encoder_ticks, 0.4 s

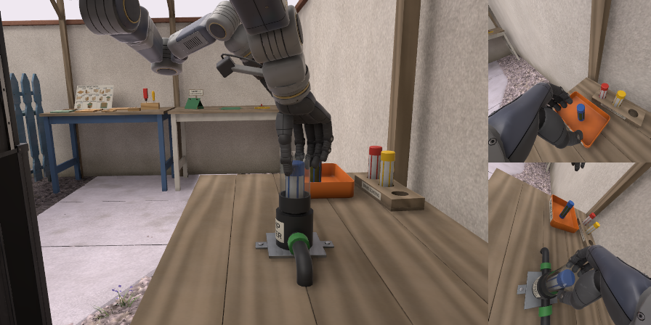R joints 27 99 -119 99 82 -25 18, 456 -6 1007, 0 -1 -100, 50 87 -1, 46, tips 15 17 124, 21 78 125, 3 77 125, -12 72 121, -28 73 109. L joints 74 73 -87 124 33 -91 117, 476 316 1113, 44 -21 -87, -43 -90 0, 56, tips 15 -12 124, 21 -82 125, 4 -82 125, -12 -83 122, -27 -85 109. Torso joints 689. Base. Camera 371 -661 1156, -1 98 -22, 100 0 -2
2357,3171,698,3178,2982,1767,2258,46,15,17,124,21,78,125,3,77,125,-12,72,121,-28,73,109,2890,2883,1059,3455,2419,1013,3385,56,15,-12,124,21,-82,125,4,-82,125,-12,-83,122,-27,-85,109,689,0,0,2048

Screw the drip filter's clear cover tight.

2338,3127,743,3245,2640,1567,2783,31,18,45,117,20,61,122,4,68,123,-13,72,121,-28,73,109,2891,2885,1061,3456,2422,1013,3383,56,15,-12,124,21,-83,125,4,-82,125,-12,-82,122,-27,-84,109,688,0,0,2048
